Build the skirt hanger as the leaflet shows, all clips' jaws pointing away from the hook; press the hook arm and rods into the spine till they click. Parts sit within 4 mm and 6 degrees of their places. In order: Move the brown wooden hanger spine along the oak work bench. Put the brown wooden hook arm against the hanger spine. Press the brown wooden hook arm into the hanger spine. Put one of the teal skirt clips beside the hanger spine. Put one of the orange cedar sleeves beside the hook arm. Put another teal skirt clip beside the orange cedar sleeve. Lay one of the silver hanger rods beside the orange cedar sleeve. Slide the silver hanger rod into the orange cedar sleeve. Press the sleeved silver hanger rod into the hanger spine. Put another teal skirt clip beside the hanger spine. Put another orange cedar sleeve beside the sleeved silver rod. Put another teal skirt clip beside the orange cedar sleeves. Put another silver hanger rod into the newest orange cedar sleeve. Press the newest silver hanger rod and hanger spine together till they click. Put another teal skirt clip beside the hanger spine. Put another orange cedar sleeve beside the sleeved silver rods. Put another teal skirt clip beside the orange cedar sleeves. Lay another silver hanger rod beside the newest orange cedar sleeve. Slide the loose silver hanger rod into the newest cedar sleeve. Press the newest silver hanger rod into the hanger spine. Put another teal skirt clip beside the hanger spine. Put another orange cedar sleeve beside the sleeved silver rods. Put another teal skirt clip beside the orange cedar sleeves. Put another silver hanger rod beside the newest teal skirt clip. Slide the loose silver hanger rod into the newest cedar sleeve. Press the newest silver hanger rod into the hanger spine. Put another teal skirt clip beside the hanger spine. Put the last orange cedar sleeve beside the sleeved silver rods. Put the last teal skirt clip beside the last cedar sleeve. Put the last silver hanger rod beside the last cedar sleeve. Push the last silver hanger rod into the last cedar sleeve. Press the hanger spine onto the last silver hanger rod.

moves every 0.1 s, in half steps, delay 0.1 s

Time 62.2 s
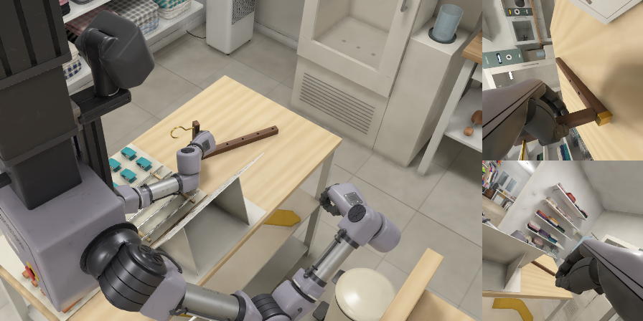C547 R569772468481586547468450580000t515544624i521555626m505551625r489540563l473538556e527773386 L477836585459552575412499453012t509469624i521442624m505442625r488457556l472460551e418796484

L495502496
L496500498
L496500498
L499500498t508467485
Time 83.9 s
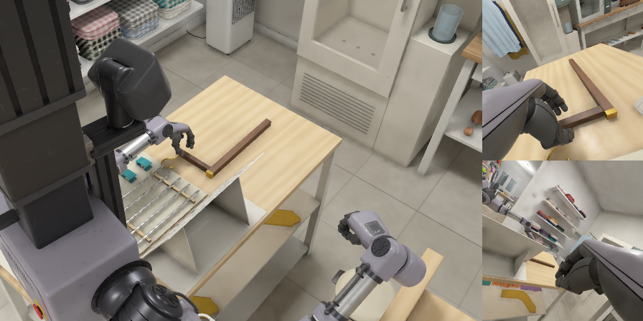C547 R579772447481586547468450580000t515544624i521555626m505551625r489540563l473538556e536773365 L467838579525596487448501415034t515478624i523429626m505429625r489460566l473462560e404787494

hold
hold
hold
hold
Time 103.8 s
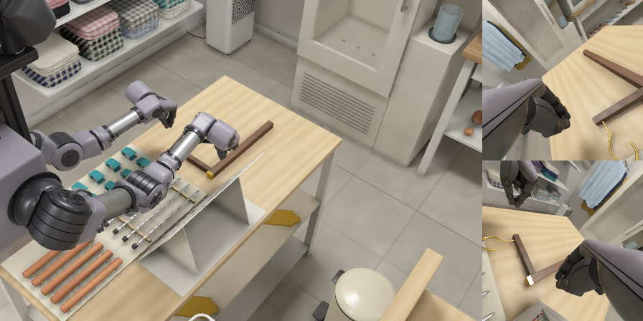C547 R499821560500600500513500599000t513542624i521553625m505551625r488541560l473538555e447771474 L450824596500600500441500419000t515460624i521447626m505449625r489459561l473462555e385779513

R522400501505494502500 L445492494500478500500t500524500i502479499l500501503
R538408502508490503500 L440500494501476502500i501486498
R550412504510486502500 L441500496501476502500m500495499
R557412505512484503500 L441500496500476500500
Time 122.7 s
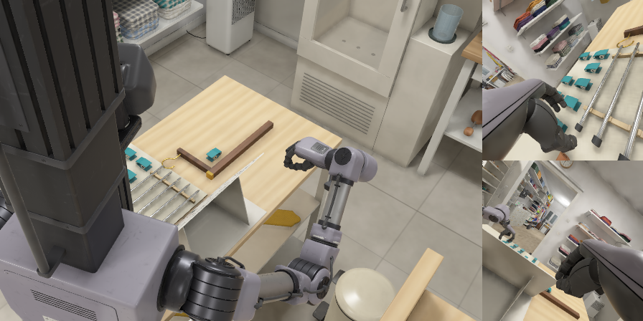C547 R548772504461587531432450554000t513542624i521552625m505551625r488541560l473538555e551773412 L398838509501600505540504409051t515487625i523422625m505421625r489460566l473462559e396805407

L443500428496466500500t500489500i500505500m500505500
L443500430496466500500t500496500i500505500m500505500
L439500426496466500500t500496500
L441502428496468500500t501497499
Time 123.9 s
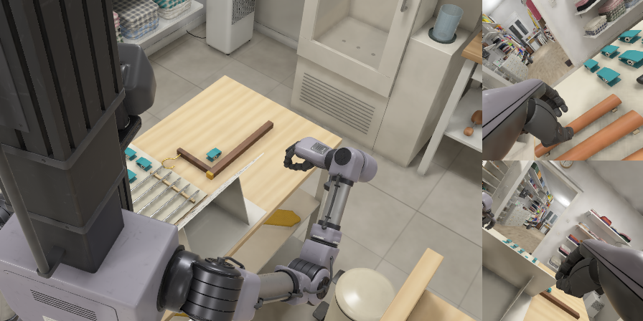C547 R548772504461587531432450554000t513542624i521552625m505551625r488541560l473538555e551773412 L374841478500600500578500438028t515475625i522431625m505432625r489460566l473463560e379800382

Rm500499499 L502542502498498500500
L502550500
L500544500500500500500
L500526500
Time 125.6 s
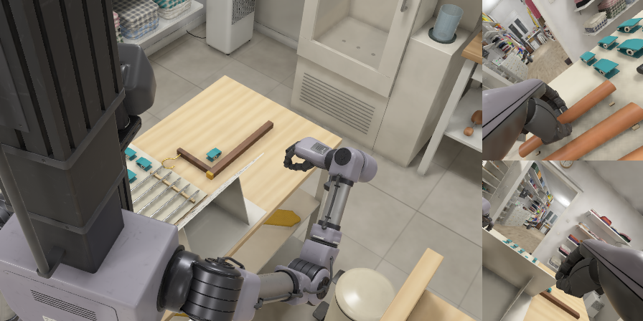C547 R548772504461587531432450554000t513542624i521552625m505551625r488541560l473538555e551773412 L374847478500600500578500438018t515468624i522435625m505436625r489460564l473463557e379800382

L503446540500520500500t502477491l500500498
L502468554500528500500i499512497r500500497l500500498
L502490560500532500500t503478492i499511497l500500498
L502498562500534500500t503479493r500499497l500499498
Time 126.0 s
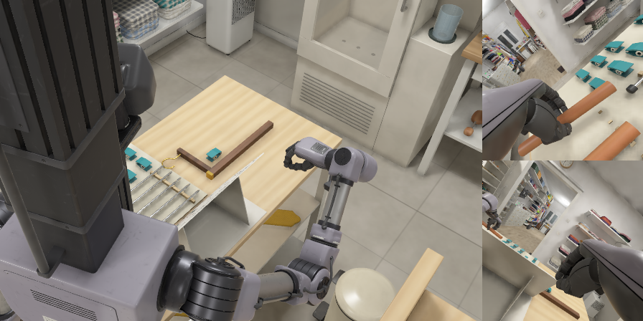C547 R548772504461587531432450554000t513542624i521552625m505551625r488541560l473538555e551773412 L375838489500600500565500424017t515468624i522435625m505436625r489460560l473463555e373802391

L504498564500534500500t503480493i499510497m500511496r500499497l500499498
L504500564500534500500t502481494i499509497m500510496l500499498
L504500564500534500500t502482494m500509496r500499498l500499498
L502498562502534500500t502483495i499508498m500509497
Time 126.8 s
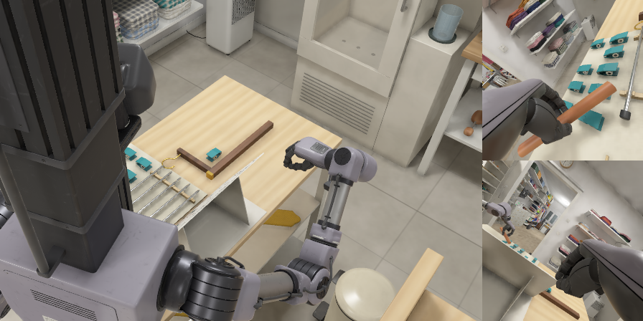C547 R547772504461587531432450554000t513542624i521552625m505551625r488541560l473538555e551773412 L375838512499600500528500404018t515468624i522435625m505436625r488457556l472460551e363800409

L500500498500500500500t501486495m500507497
Lt501487496i500506498
B501500499
Lt502485495i499507498m500508497 B507500494
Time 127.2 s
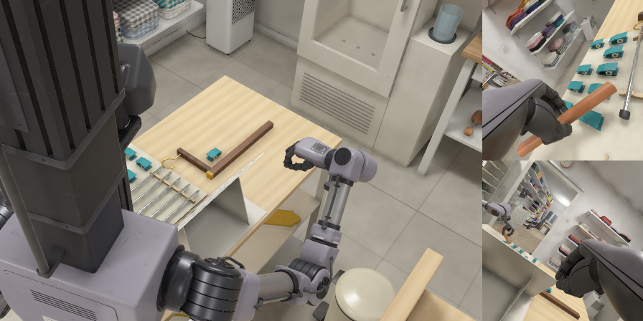C547 R548772504461587531432450554000t513542624i521552625m505551625r488541560l473538555e551773412 L376838512499600500528500404018t515469624i522435625m505436625r488457556l472460551e362800409

Lt502483495i499508498 B518500486
Lt502482494m500509497 B532499476
B543498467
Rm500498499 B552498460
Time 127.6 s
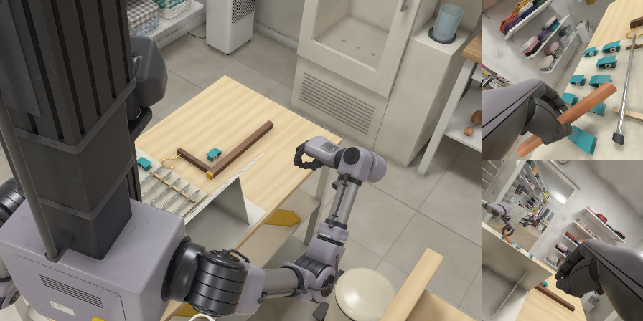C547 R557772507463587533435450557000t513542624i521552625m505551625r488541560l473538555e555773414 L386838524499600500523500403018t515468624i522435625m505436625r488457556l472460551e366800419

B557498456
Lt502483495 B561497452
B562496452
Lt501484495m500508497 B558497455
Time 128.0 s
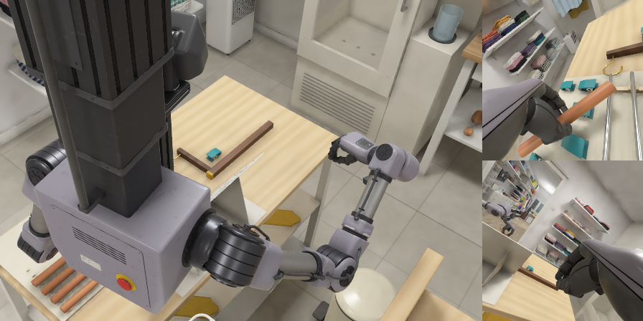C547 R584772514468587538444450566000t513542624i521552625m505551625r488541560l473538555e568773421 L417837555499600500509500400018t515468624i522435625m505436625r488457556l472460551e382800452

B555497457
B546498464
Lt502485496i500507498 B536498471
Lt502486496 B524499481
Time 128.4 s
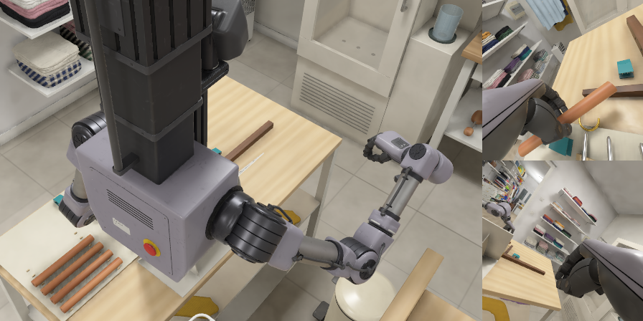C547 R610772516473587542453450572000t513542624i521552625m505551625r488541560l473538555e584773427 L450837579499600500496500400018t515468624i522435625m505436625r488457556l472460551e404800485

Lm500507497 B512500490
Li500506498
hold
hold
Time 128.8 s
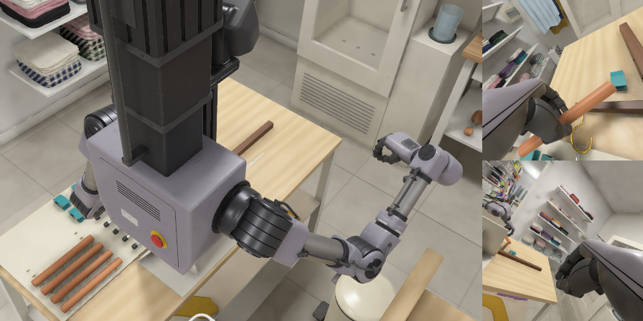C547 R613772516474587542454450573000t513542624i521552625m505551625r488541560l473538555e585773428 L453838581499600500495500400018t515469624i522435625m505436625r488457556l472460551e407800489

hold
hold
Lt501485495i500507498
hold
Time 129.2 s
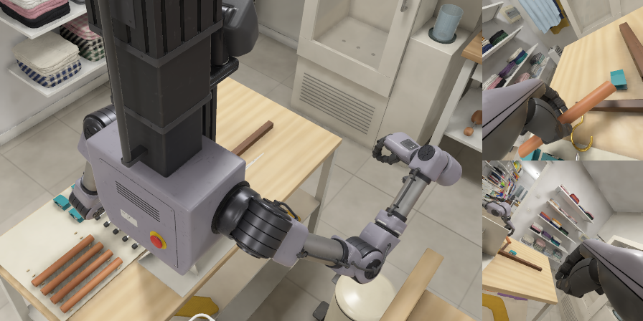C547 R613772516474587542454450573000t513542624i521552625m505551625r488541560l473538555e585773428 L453838581499600500495500400018t515469624i522435625m505436625r488457556l472460551e407800489

hold
L510500522500514500500
L520500541500528500500t502484495m500508497
L523498553500534500500t502483495i499508498
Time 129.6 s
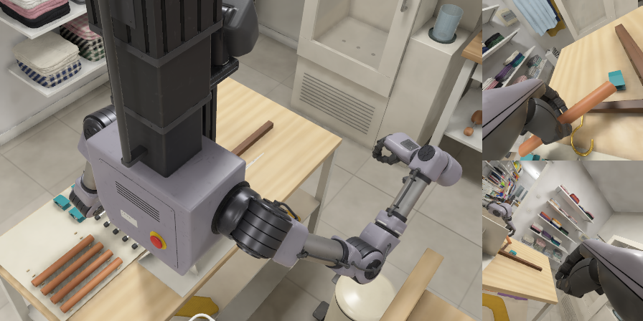C547 R613772516474587542454450573000t513542624i521552625m505551625r488541560l473538555e585773428 L455838585499600500484500401018t515469624i522435625m505436625r488457556l472460551e407800493

L522498551499534498500m500509497
L523500549499532498500
L523500549500532500500
L523498549501534497500
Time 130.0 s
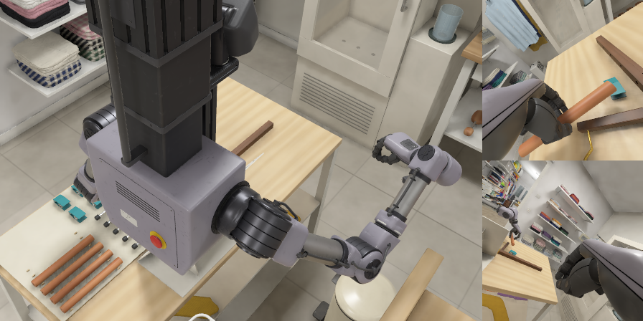C547 R613772516474587542454450573000t513542624i521552625m505551625r488541560l473538555e585773428 L460838595500600499462499407018t515469624i522435625m505436625r488457556l472460551e408798502

L522500549501532497500t501485495i500507498m500508497
L521510548500532500500m500507497
L522524545500530500500t501486496i500506498
L514546531501518497500
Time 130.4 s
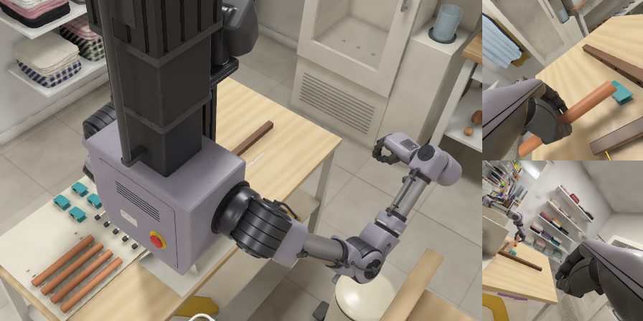C547 R613772516474587542454450573000t513542624i521552625m505551625r488541560l473538555e585773428 L465840606500600499440500420018t515469624i522435625m505436625r488457556l472460551e412795514

L505564511502508499500
L499546498
L501516497500500500500t502484495i500507498m500508497
hold
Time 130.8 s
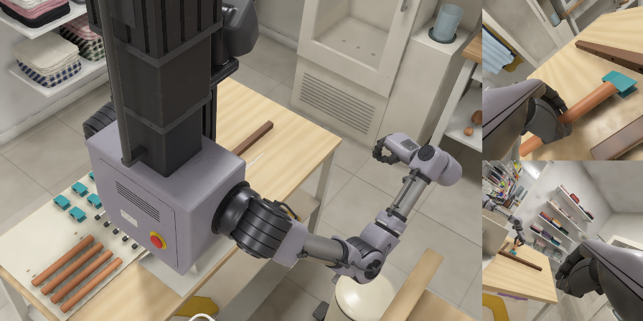C547 R613772515474587542454450574000t513542624i521552625m505551625r488541560l473538555e585773428 L466850609501600500435500424018t515469624i522436625m505436625r488457556l472460551e418794517

hold
hold
hold
hold
L500512500501500502500
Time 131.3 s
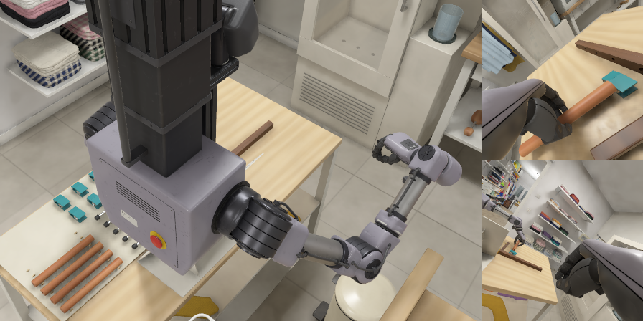C547 R613772516474587542454450573000t513542624i521552625m505551625r488541560l473538555e585773428 L466849609501600500435500424018t515469624i522436625m505436625r488457556l472460551e418795517

L502522499
L508518494
L513510490
L520506485
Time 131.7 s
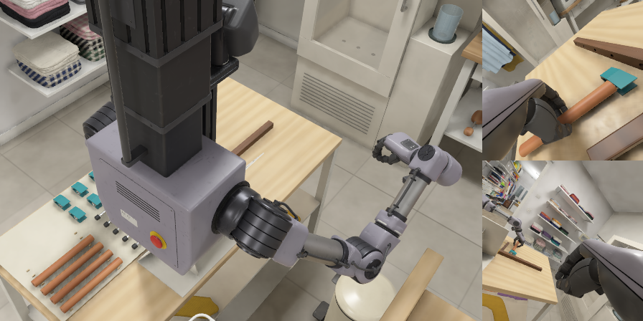C547 R613772516474587542454450573000t513542624i521552625m505551625r488541560l473538555e585773428 L467853608500600500435500424018t515469624i522436625m505436625r488457556l472460551e420795516

L522502481
L521502482
L518502486
L509502492
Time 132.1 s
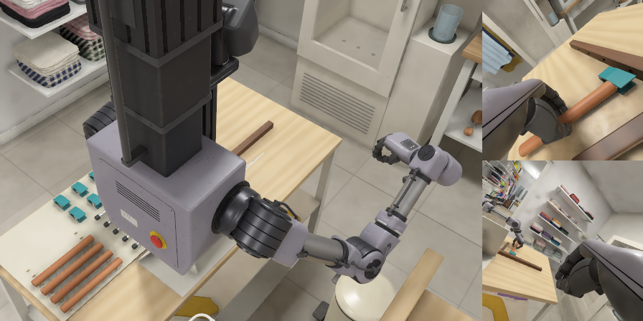C547 R613772516474587542454450573000t513542624i521552625m505551625r488541560l473538555e585773428 L471853605500600500435500424018t515469624i522436625m505436625r488457556l472460551e423797513

L505502496
hold
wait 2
Lt501492498i500503499m500504498
Lt500499500i500501500m500501500
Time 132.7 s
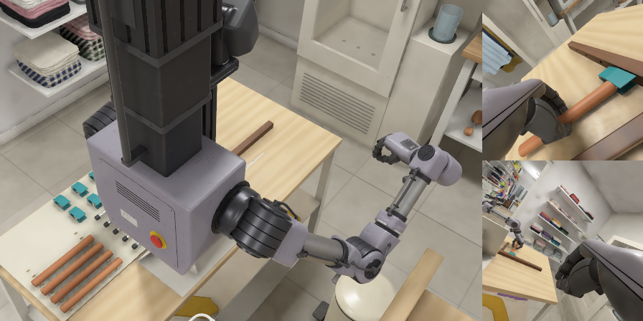C547 R613772516474587542454450573000t513542624i521552625m505551625r488541560l473538555e585773428 L473854604500600500435500424018t515469624i522436625m505436625r488457556l472460551e424797512

Lt500501500i500499500m500499500
hold
Lt500500499i500499500m500499500
Lt500501500i500498500m500498500
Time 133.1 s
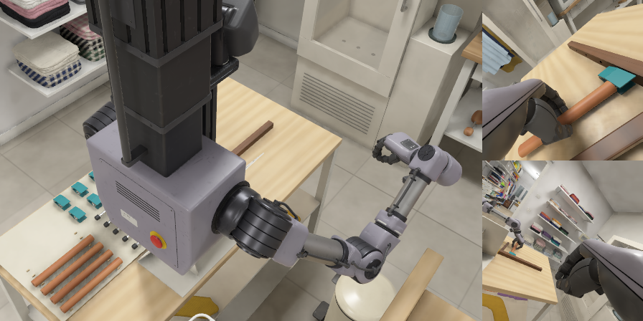C547 R613772516474587542454450573000t513542624i521552625m505551625r488541560l473538555e585773428 L472854604500600500435500424021t515471625i522434625m505435625r488457556l472460551e424797512

Lt500503500i500497500m500497500
hold
Lt500503500m500499500r500501502l500501502
Lr500502506l500501504
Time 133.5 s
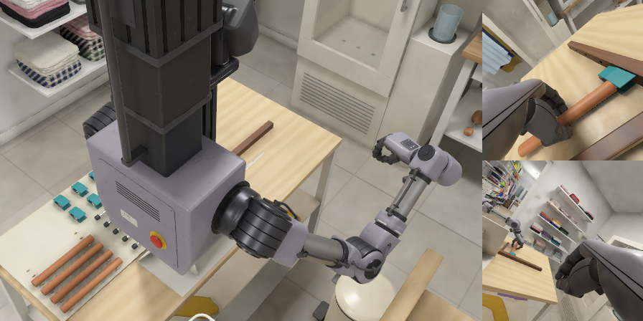C547 R613772516474587542454450573000t513542624i521552625m505551625r488541560l473538555e585773428 L472854604500600500435500424027t514473624i522432625m505432625r488457556l472460551e424797512

L500482500i500501500r500503507l501502505
L500452500r500502507l500502505
L493434494501494502500r500501505l500501505
L483432486501486502500i500500501
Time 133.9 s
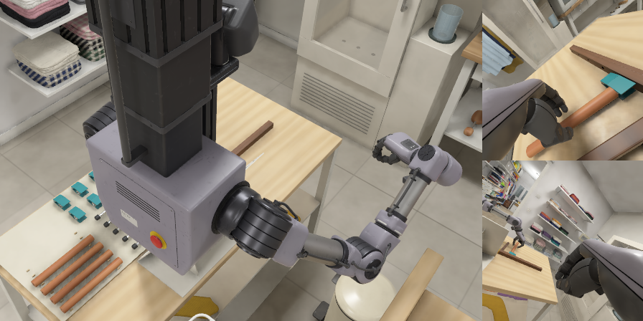C547 R613772516474587542454450573000t513542624i521552625m505551625r488541560l473538555e585773428 L472845603499600501437500422027t514474624i522432625m505432625r489460564l473463557e421797512

L472448475500476500500
L462476468502468499500l500500501
L456494465502464499500
L457500466500464500500
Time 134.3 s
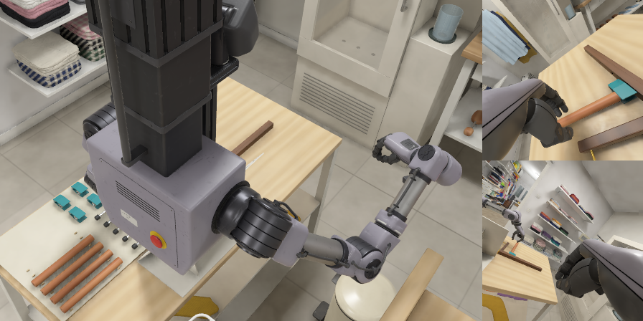C547 R613772516474587542454450573000t513542624i521552625m505551625r488541560l473538555e585773428 L464838597499600502456501410028t514475624i522432626m505432625r489460566l473463559e412798505

L457500466500462500500
L456502465500462500500t501500500
L458502464502464499500
L456502465503464501500
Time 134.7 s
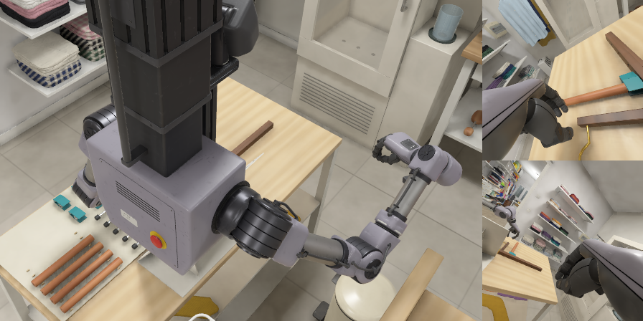C547 R613772516474587542454450573000t513542624i521552625m505551625r488541560l473538555e585773428 L456838590499600502479502402028t515475624i522432626m505432625r489460566l473463559e407799498

L456502465501462502500
L458500464500462500500
L468500472500472500500
L484502488
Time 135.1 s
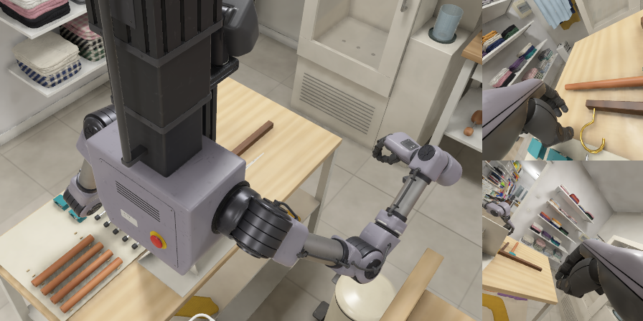C547 R613772516474587542454450573000t513542624i521552625m505551625r488541560l473538555e585773428 L447838582499600503507503400028t515475624i522432626m505432625r489460566l473463559e403799490

L497500499
hold
hold
L483500486500484500500t500503500i500497500m500497500
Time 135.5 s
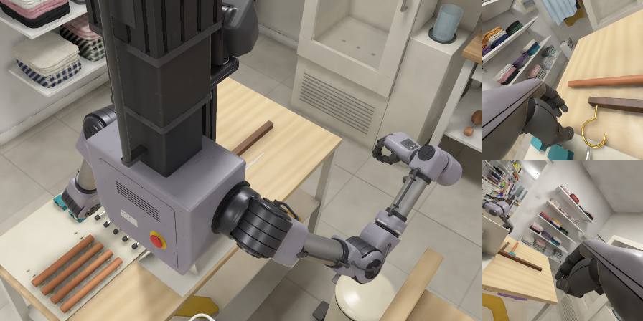C547 R613772516474587542454450573000t513542624i521552625m505551625r488541560l473538555e585773428 L446838581499600503510503401028t515475624i522432626m505432625r489460566l473463559e402799488

L466500471503468501500t500507500i501493500m500493500
L458502464503464501500t500510500i501490500m500490500
L458500464500464500500t500511500i501489500m500489500
L458500468500464500500t500510500i501491500m500491500
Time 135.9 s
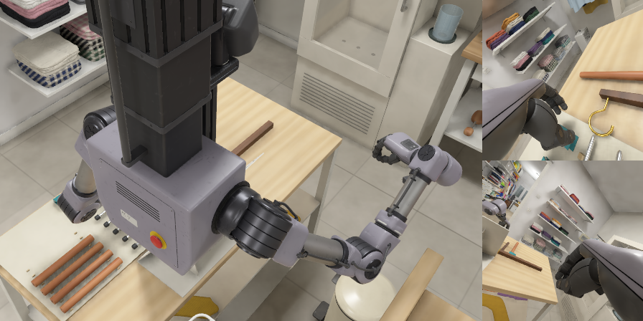C547 R613772516474587542454450573000t513542624i521552625m505551625r488541560l473538555e585773428 L438838575498600503532504405043t515482624i523424626m505424625r489460566l473463559e400798484

L458500468501464502500m500494500
L459500466501464502500t500503500
L458502464500464500500
L459502466500464500500
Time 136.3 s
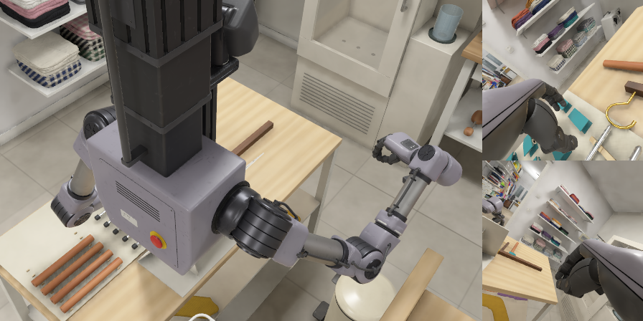C547 R613772516474587542454450573000t513542624i521552625m505551625r488541560l473538555e585773428 L429838568497600503556505417058t515490624i524417626m505417625r489460566l473463559e397797479

L457502466501466502500
L463512470501468502500
L466522473500470500500
L480518485500482500500
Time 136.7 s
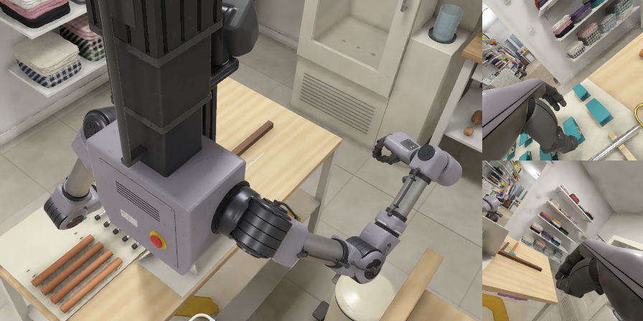C547 R613772516474587542454450573000t513542624i521552625m505551625r488541560l473538555e585773428 L420839561496600503576505435058t515490624i524417626m505417625r489460566l473463559e393796476

L491506495
hold
hold
hold
L499522498
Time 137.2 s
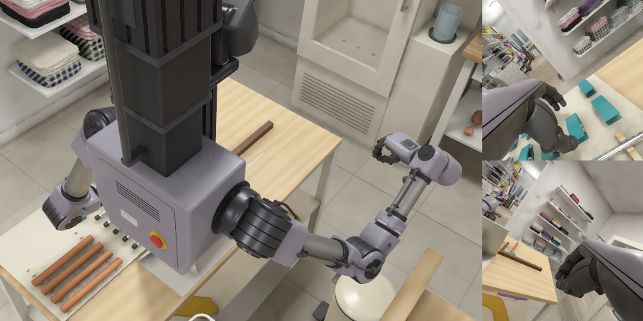C547 R613772516474587542454450573000t513542624i521552625m505551625r488541560l473538555e585773428 L419841559496600503579505439058t515490624i524417626m505417625r489460566l473463559e393795475

L499544498
L499548498
L498542501500502500500
L498524501
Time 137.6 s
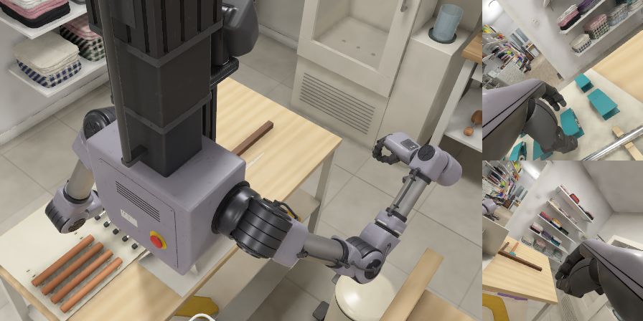C547 R613772516474587542454450574000t513542624i521552625m505551625r488541560l473538555e585773428 L418848559496600503579505439058t515490625i524417626m505417625r489460566l473463559e395796473

Rm500499499
L500500500
hold
Lt500498500i500501500m500502500
Lt500494500i500504500m500505500
hold
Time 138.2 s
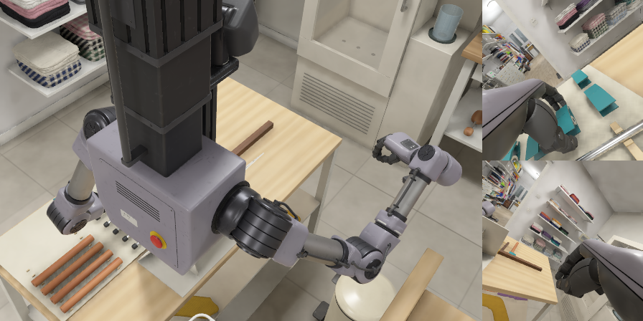C547 R613772516474587542454450573000t513542624i521552625m505551625r488541560l473538555e585773428 L418851559496600503578505438058t515490624i524417626m505417625r489460566l473463559e396797473

Lt500495500i500504500m500505500
Lt500496500i499505500m500505500
Rm500498500 Lt500501500i499505500m500500501
Lt500499500i500501500m500501500
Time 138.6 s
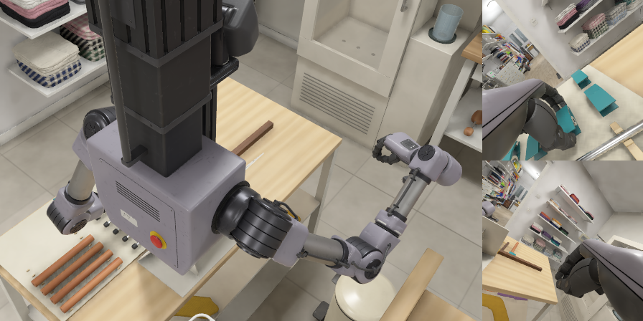C547 R613772516474587542454450573000t513542624i521552625m505551625r488541560l473538555e585773428 L418851559496600503578505438048t515485625i523422626m505422626r489460566l473463559e396797473

Lt500494499i500502499m500502499r500500499l500500499
Rm500498499 L500496500t501491499i500502499m500504499r500500497l500500497
L502468499i500504499
L503440501500502500500m500504499r500500497
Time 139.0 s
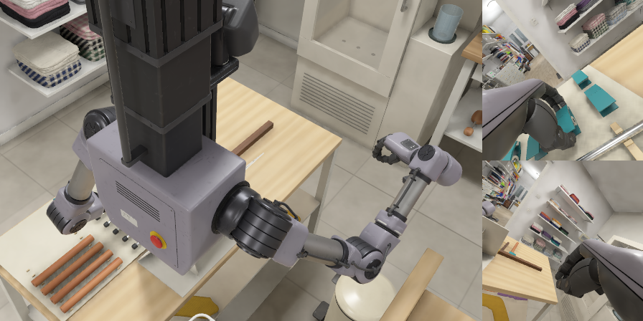C547 R613772516474587542454450573000t513542624i521552625m505551626r488541560l473538555e585773428 L418850559496600503578505438047t515484624i523422625m505422625r489460564l473463558e396797473

L508438518500512500500i500505500r500500497l500500498
L514450537500522500500l500500498
L519472548500530500500t500493499r500500497l500500498
L519490553500534500500
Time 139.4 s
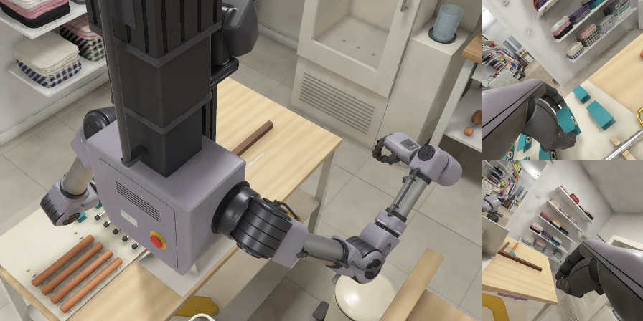C547 R613772516474587542454450573000t513542624i521552625m505551625r488541560l473538555e585773428 L421838564496600504570505429046t515484624i523422626m505423625r489460560l473463555e391794478

L518498556500536500500r500499498l500499498
Rm500498499 L519498557500536500500
L519500557500536500500
L520500555500536500500r500499499l500499499
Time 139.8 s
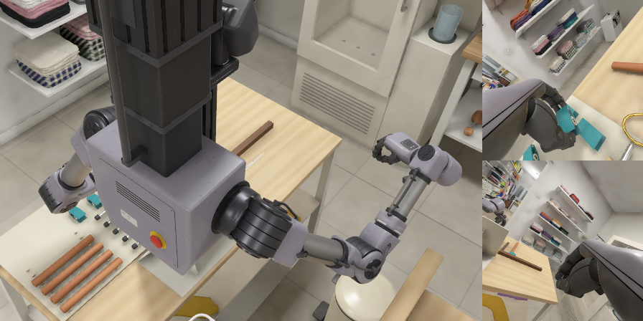C547 R613772516474587542454450573000t513542624i521552625m505551625r488541560l473538555e585773428 L425838577497600504548505413046t515484624i523423626m505423625r488459558l473462553e388792487

L519500553502536499500
L519500557502536499500
L519500557500536500500
L518498551499532498500
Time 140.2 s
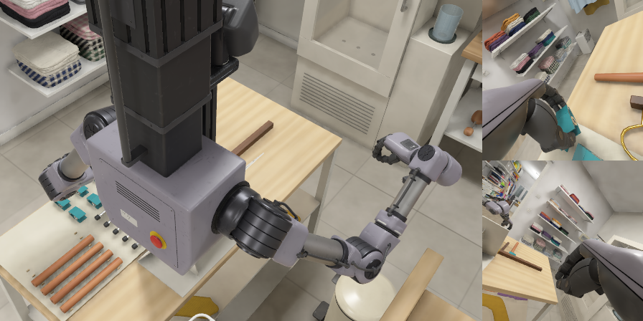C547 R613772516474587542454450573000t513542624i521552625m505551625r488541560l473538555e585773428 L429838589498600505523505403046t515484624i523423626m505423625r488458557l473461552e386789495

L512500532501520497500
L502500510
hold
hold
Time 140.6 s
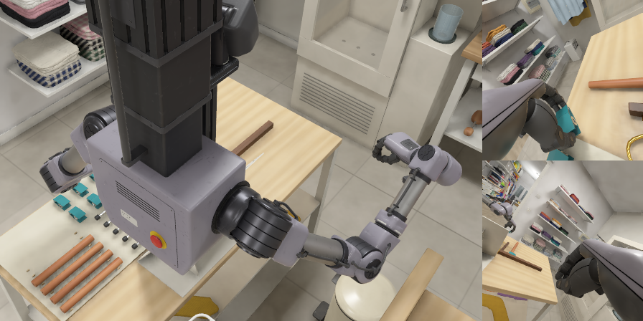C547 R613772516474587542454450573000t513542624i521552625m505551625r488541560l473538555e585773428 L430838595499600505511505401046t515484624i523423626m505423625r488458557l473461552e386788501

hold
hold
L508500523500514500500
L516500547500530500500
L519498557500534500500
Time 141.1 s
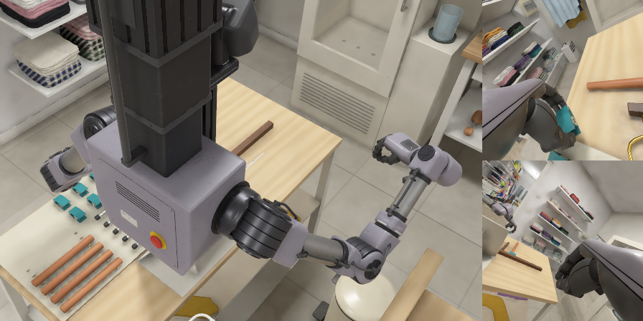C547 R613772515474587542454450574000t513542624i521552625m505551625r488541560l473538555e585773428 L432838598500600505503505400046t515484624i523423626m505423625r488458557l473461552e386787502

L518498556500534500500
L519500553501534497500
L519498553501534497500
L517498554500534500500
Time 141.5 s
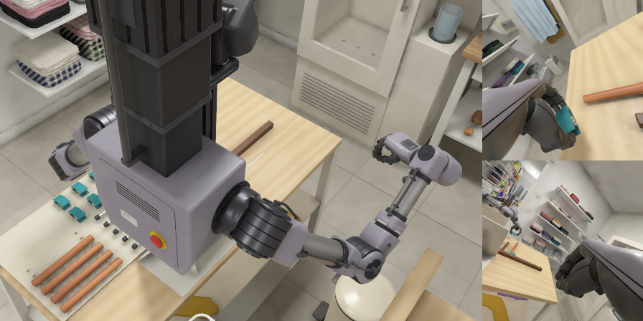C547 R613772516474587542454450573000t513542624i521552625m505551625r488541560l473538555e585773428 L436838610502600505477505403046t515484624i523423626m505423625r488458557l473461552e390786511

L517498554500534500500
L519500553502532499500
L517502554502534499500
L517510554500534500500
